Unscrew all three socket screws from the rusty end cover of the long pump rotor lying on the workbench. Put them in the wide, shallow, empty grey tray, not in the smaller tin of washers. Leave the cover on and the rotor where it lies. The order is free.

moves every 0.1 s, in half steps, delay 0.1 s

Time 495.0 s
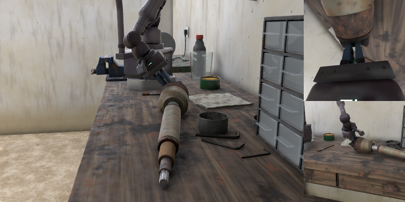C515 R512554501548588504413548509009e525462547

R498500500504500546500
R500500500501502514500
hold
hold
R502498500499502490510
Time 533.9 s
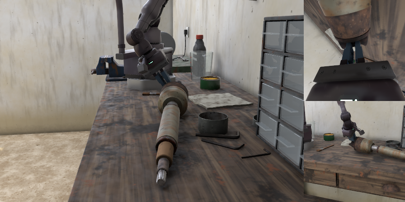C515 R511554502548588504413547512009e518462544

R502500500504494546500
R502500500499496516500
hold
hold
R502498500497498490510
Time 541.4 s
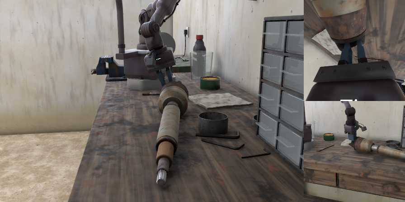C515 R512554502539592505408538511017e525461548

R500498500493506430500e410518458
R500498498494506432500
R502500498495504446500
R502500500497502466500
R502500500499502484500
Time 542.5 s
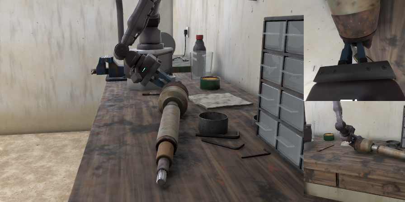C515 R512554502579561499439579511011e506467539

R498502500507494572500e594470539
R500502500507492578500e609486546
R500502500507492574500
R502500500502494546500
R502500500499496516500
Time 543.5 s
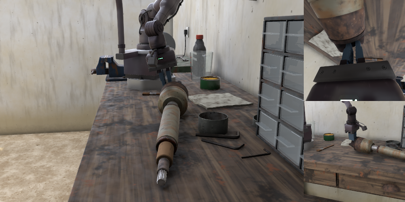C515 R512554502524597506403523511019e531462550

R500498500494504438500
R500498500493506430500e410518458
R500500500494506432500
R500500498495504448500
R502500498497502466500e468528481
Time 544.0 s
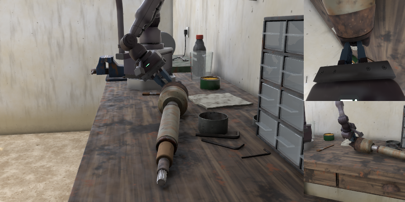C515 R512554502575566500434574512017e507466539

R502500500499502484500e493518491
hold
R500500500500500500500
hold
R500500500500500502483
R500502500501498514500
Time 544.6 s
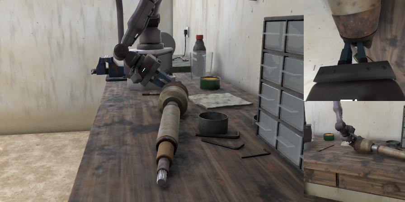C515 R512554502581558498443581511017e506468538

R498502502503498528500
R498502502505496550500
R498502500507494572500
R500502500507492580500e609484548
R498500500507494576500e605504546
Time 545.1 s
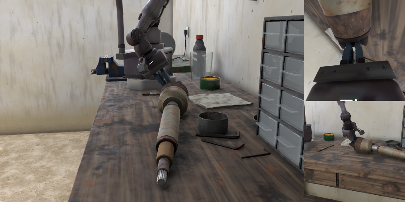C515 R512554502548588504413548510010e519462544

R498500500504498548500
hold
hold
hold
R502498498499502490510
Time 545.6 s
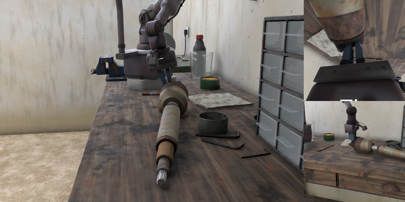C515 R511554502521597507403521509010e533463551

R502496500498504476507
R500496500498506456500
R500496500496506438500
R500496500495506430500e408516456
R500496500495506430500e414532460
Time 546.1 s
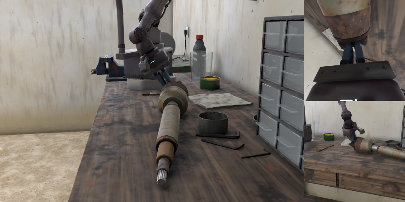C515 R512554502561579502421561511017e516463543

R500498500495506446500
R502500500497504466500
R502500498499502484500
hold
hold
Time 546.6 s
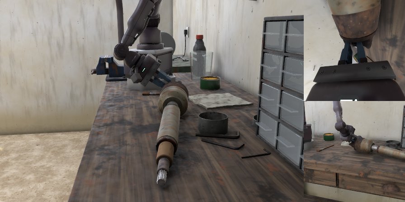C515 R512554502581558498443581511017e505468538

R500502502501498512484
R498502502503498530500
R498500500505496552500
R498502500507494572500
R498502502507494580500e607484548
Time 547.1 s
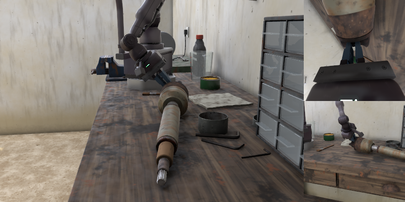C515 R512554502555584503416554510009e519462544

R498502500507496574500e605504546
R500500500504498546500
hold
hold
R500498500499500490510
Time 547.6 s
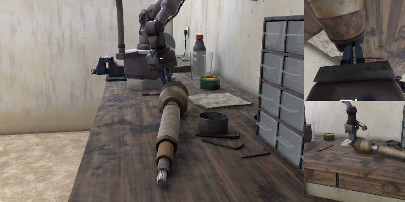C515 R511554502521597507403521510009e533463551

R502498500498502476508
R502498500496504456500
R500498500494504438500
R500498500493506430500
R500498500494506432500e416530460
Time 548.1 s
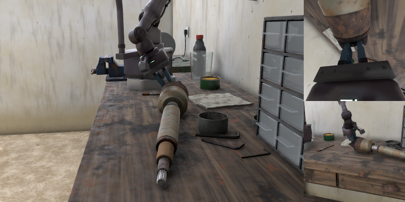C515 R512554502562579502422561512017e515463543

R500500500495504448500
R502502500497502466500
R502500500498502482500
hold
R500500500
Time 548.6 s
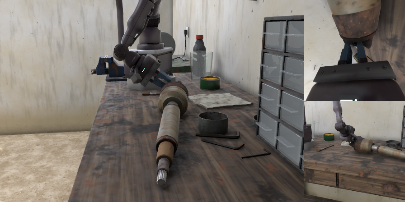C515 R512554502582557498443581512017e505468538

hold
R500500500500500504483
R500502500501498514500
R498502500503496528500
R498502500505496552500
R500502500507494572500
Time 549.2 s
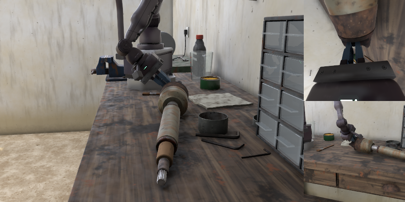C515 R512554502571570501430571512009e509466540

R500502502507494578500e607484548
R496502504507496574500e605502546
R498500504504498546500
hold
R500500504500500502500
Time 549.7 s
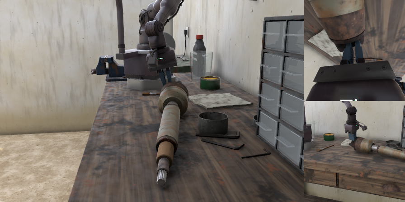C515 R512554502521597506403521510009e532463551

R500500504
hold
R500500504502500496510
R502498502499500488508
R502498500498500476500
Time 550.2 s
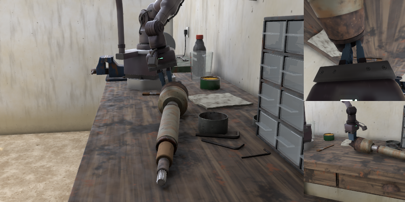C515 R512554502524597506403524510017e532462551

R500498498498504456500
R500498498496506438500
R500500500493506430500
R500500500492506432500e416530460
R502500498493504448500
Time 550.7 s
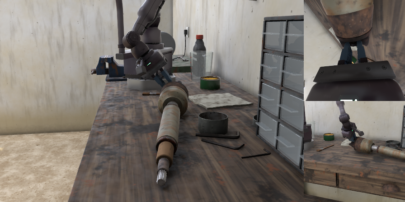C515 R512554502567574501426566512017e515463543

R502500500497502466500
R502500500498502482500
hold
hold
hold
R498502500501498514483
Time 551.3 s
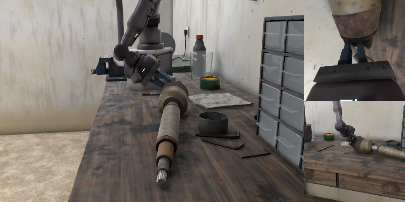C515 R512554502582557498443581511017e505468538

R498502500503498530500
R500500502505496552500
R498500502507494572500
R500502502509492579500e607484546
R498502502507494576500e605504546
